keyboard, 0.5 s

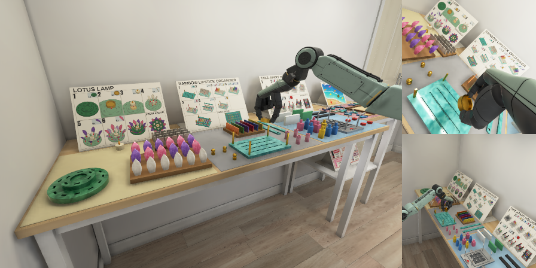R 274 224 766, 0 100 0, -65 0 76, 22, tips 20 28 148, 20 85 150, 8 54 75, -13 51 67. Base. Camera 357, -1 36 93, 100 2 0

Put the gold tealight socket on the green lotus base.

> x15 B 0 0 14.8
